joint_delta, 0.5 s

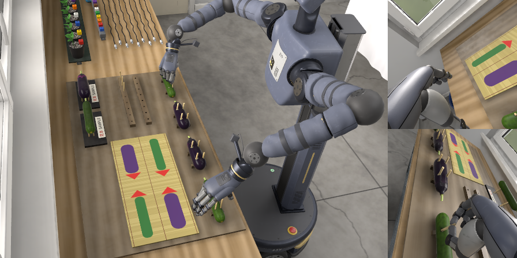R joints 56 66 -74 97 107 -51 -55, 485 -269 833, -1 3 -100, 33 94 3, 0, tips 17 38 106, 19 53 108, 7 45 64, -10 43 56, -22 42 51. L joints 7 122 -35 116 79 -22 46, 429 511 973, 0 0 -100, -97 -22 0, 96, tips 15 12 123, 21 -106 124, 4 -106 125, -13 -107 122, -28 -104 102. Torso joints 679. Base. Camera 653 1295 2042, -13 -71 -69, -99 12 6

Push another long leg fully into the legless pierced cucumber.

R491493497487500504489500t503522485i505479484m500500500r500500500l500500500 L496498507499501495501500
